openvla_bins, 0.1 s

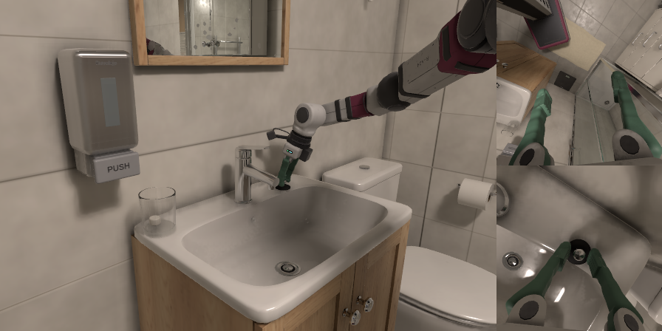R 107 40 1064, -30 85 43, 50 -24 83, 30. L 185 9 83, 0 96 28, 0 28 -96, 100. Camera 1208, 0 -96 -28

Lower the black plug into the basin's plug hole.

128 128 128 128 128 128 0 128 128 128 128 128 128 255
